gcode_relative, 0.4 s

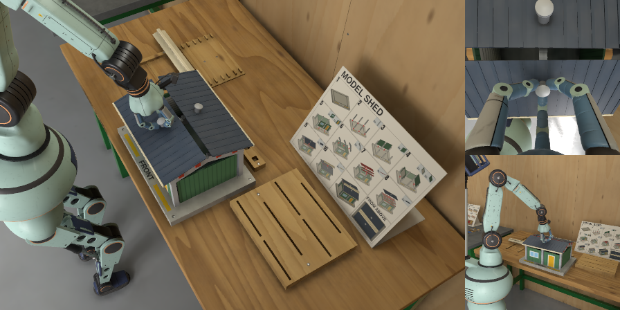R 317 -217 189, 26 -4 -96, -48 -87 -9, 14, tips 0 -15 145, 13 7 146, -13 7 145. Base. Camera 47 -1061 1218, 30 51 -81, 86 -50 0

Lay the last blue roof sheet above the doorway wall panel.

G91 G1 X0.2 Y-1.4 Z-1.9 A1.5 B0.0 C0.0 S0.3
